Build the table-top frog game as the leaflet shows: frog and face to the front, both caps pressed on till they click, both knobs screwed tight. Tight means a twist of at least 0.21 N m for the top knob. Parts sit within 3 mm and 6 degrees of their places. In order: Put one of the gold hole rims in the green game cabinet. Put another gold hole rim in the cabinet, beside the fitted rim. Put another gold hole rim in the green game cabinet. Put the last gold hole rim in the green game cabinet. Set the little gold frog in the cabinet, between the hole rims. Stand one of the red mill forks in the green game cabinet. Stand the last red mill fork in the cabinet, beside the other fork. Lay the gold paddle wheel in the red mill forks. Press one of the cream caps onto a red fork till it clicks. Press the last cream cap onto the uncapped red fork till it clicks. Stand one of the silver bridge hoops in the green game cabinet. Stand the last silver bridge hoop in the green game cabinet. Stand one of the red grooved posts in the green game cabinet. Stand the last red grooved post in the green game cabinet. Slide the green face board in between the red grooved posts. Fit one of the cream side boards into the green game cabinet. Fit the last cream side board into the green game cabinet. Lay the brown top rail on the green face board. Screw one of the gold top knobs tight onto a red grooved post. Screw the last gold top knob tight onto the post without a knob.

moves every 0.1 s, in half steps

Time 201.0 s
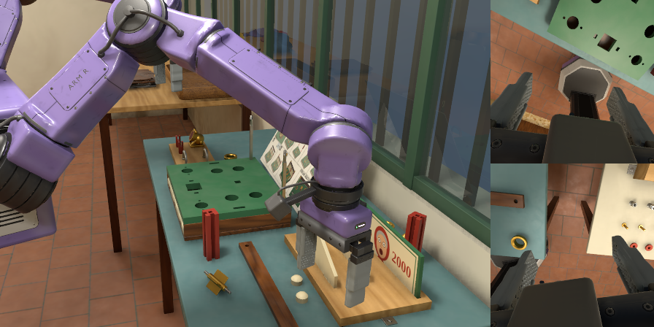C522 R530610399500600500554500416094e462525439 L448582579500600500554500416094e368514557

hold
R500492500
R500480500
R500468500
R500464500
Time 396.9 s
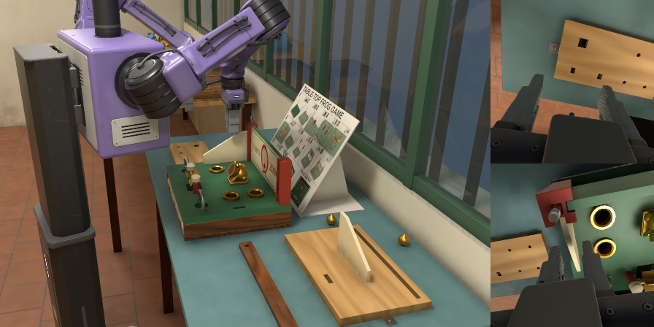C522 R491619605500600501527501404026e510530532 L449624675500600500532500405069e381520664

R558428449500474500500e528484420
R581454427500466500500e536498404
R591474416498462499503e537512398
R591492410498460499500e535522397
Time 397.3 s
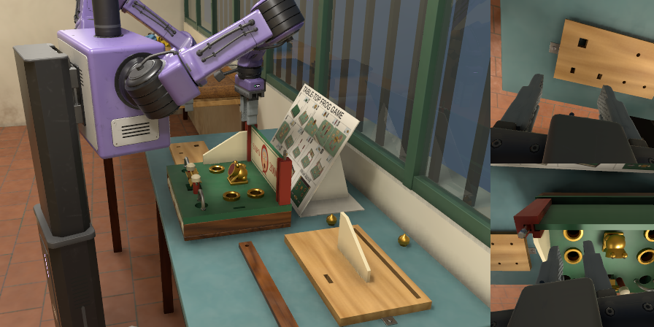C522 R505611593500600501546501411029e516529516 L449624675500600500532500405069e381520664

R589502406497458501500e529530396
R585508404497458501500e523534395
R583512401498458499500e516538396
R579514399498458499500e509540395
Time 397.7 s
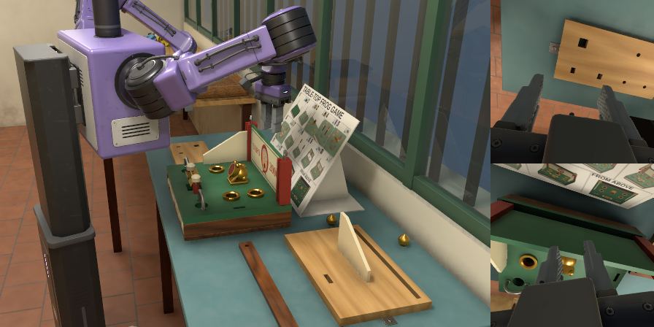C522 R520612575500600501568501426029e521535496 L449624675500600500532500405069e381520664

R576516395498456499503e500542394
R575516395498456499500e492544397
R571516393498456499500e484544400
R566516390498458499500e478544403
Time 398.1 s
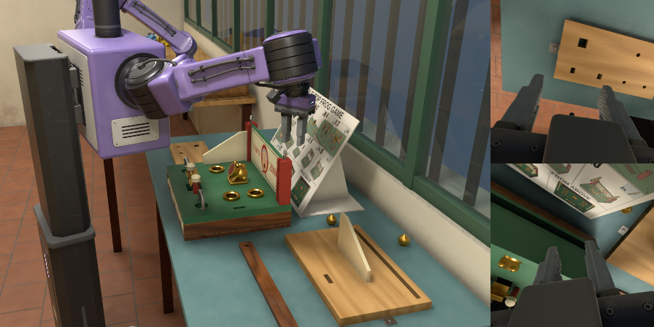C522 R534615557500600501585501447032e520543477 L449624675500600500532500405069e381520664

R562516388498458499503e472546407
R560516384498458499500
R558516384498456499500
R552516381498456499500
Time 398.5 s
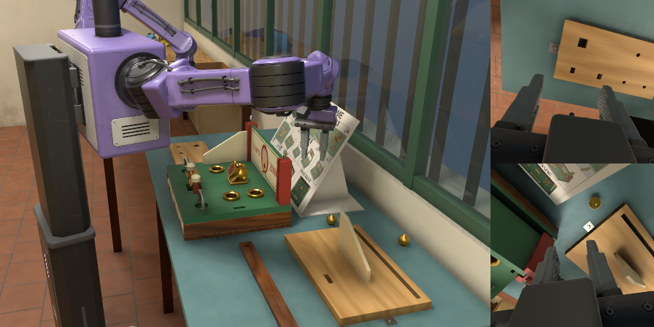C522 R544617536500600501596500472035e514551460 L449624675500600500532500405069e381520664

R548516381498458499500
R544516379498458499500
R542518380497458501500
R538520378497458501500
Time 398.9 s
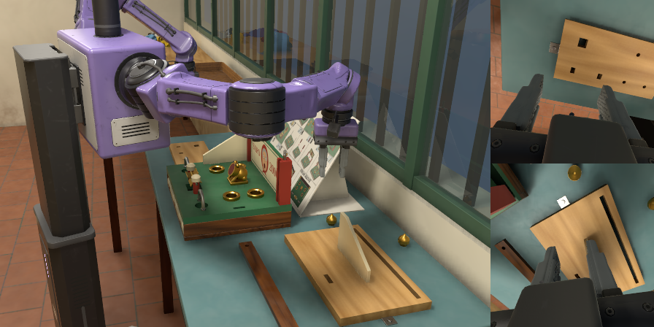C522 R552620515499600501600501498035e504558448 L449624675500600500532500405069e381520664

R534524378498460499500
R530530381498462499500
R526536389498464499500
R518536417498474499500
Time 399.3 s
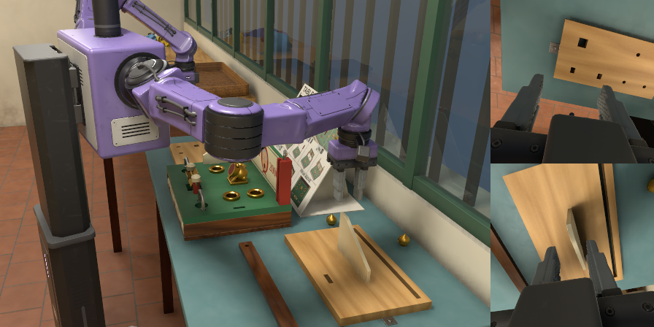C522 R558625494500600501598500521035e495565440 L449624675500600500532500405069e381520664

R509534448498484499500
R503522477
hold
R501502498
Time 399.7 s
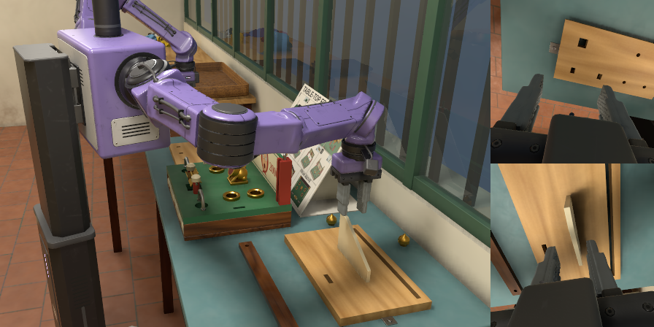C522 R558629490500600500597500526035e492567438 L449624675500600500532500405069e381520664

hold
hold
R500516500
R502532501
R503554499
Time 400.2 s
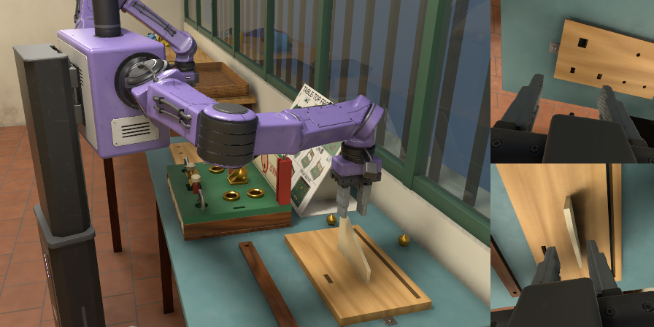C522 R558631490500600500597500526035e493566438 L449624675500600500532500405069e381520664

R503566499
R501564498
R500550500
R500528500
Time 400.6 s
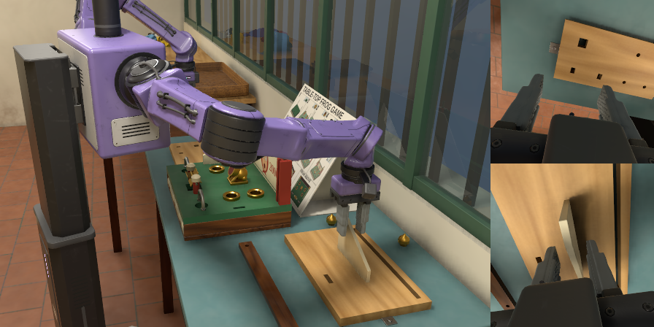C522 R559642490500600500597500526035e495566440 L449624675500600500532500405069e381520664

hold
hold
R498500499500500500465
hold
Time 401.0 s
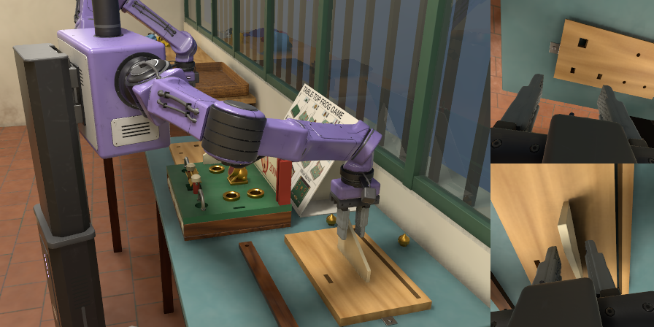C522 R559644490500600500597500526018e495566440 L449624675500600500532500405069e381520664

hold
hold
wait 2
R500484500
R499464502
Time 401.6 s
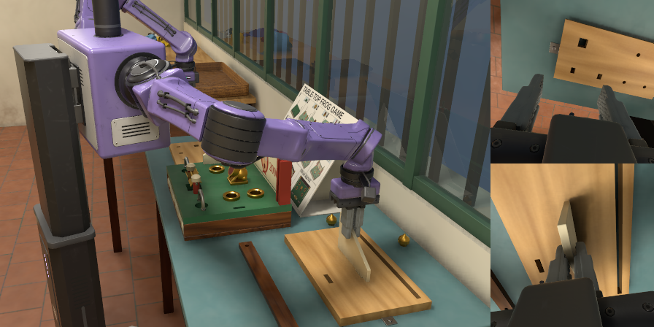C522 R559642489500600500597500526011e495566440 L449624675500600500532500405069e381520664

R494434508500506500500
R485414517500516500500
R470412527500528500500
R461420536500536500500
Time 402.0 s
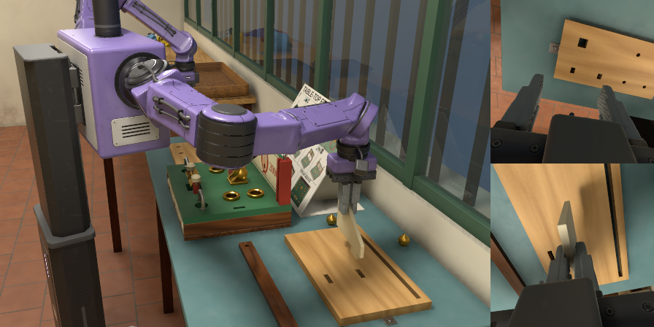C522 R555628493501600500599499515011e492567438 L449624675500600500532500405069e381520664

R456432542499542502500
R455440544501544503500
R455446544501544503500
R455450544502544501500
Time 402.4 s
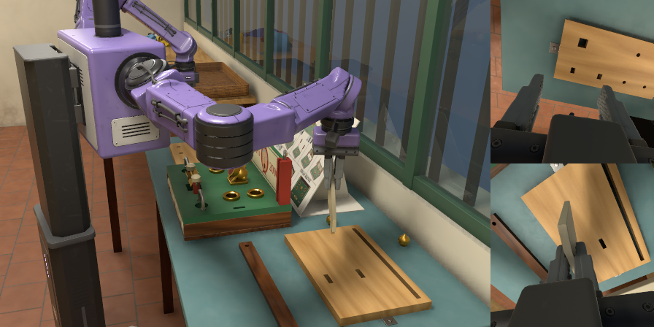C522 R547617500500600501599500488011e491567438 L449624675500600500532500405069e381520664

R454452546500544500500
R454454546500544500500
R456458542499542502500
R457460539501538503500
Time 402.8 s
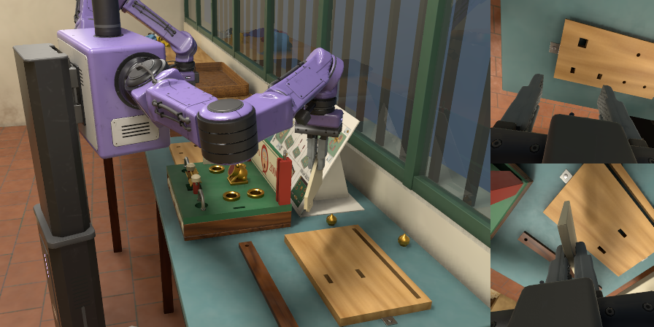C522 R539609508501600500592499462011e493565438 L449624675500600500532500405069e381520664

R461464536501536503500
R464466535502536501500
R461466536500536500500
R460466538500536500500
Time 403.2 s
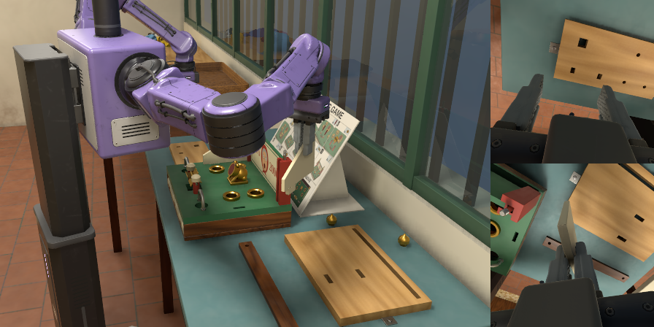C522 R532603515501600500581500442011e495563440 L449624675500600500532500405069e381520664

R458464542500538500500
R456464542501542503500
R456462542500544500500
R456462542500544500500
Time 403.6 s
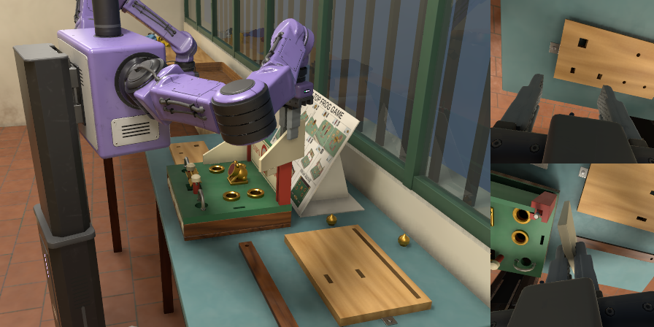C522 R524596522501600500563499423011e499558443 L449624675500600500532500405069e381520664

R456466542500544500500
R453468543502544501500e525474526
R453472543502544501500
R457478541502542501500
